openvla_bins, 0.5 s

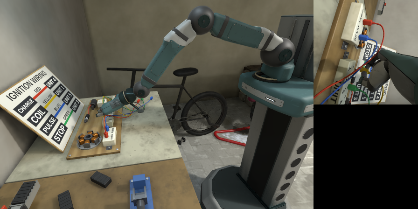R -261 42 855, -60 27 75, -67 33 -66, 1, tips 19 35 107, 18 59 108, 7 45 63. Base. Camera 1327, -5 -88 -47

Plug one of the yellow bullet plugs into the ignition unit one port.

129 136 133 135 126 125 0 128 128 128 128 128 128 128 128 128 128 128 128
